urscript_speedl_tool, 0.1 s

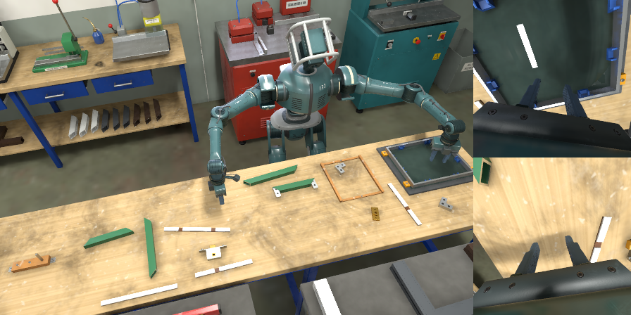R -143 1274 937, 1 100 -1, 23 -1 -97, 52. L 910 1265 1115, 2 100 -1, 96 -2 -27, 45. Base. Camera 2250, -4 73 68, 100 5 0

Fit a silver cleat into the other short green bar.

speedl(in_tool([0.000, 0.000, 0.000, 0.00, 0.00, 0.00]), a=5) # right
rq_move(135) # right
speedl(in_tool([0.000, 0.000, 0.000, 0.00, 0.00, 0.00]), a=5) # left
rq_move(150) # left
set_base([0.046, 0.152, -0.36])
